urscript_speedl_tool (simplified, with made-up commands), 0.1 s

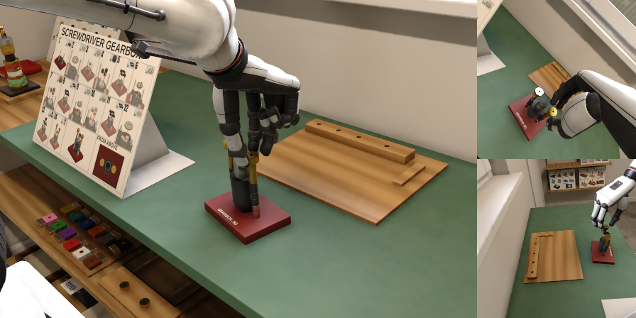R -14 411 766, 0 100 0, 52 -1 86, 33, tips 21 40 176, 34 94 178, 9 94 178, -14 57 94, -31 55 84. Base. Camera 566, -4 49 87, 100 8 0

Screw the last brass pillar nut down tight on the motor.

speedl(in_tool([0.000, 0.000, 0.000, 0.00, 0.00, 0.00]), a=5)
rq_move(192)
set_thumb([0.000, 0.000, 0.000])
set_index([0.000, 0.000, 0.000])
set_middle([0.000, 0.000, 0.000])
set_ring([0.000, 0.000, 0.000])
set_little([0.000, 0.000, 0.000])
set_base([0.000, 0.000, 0.00])
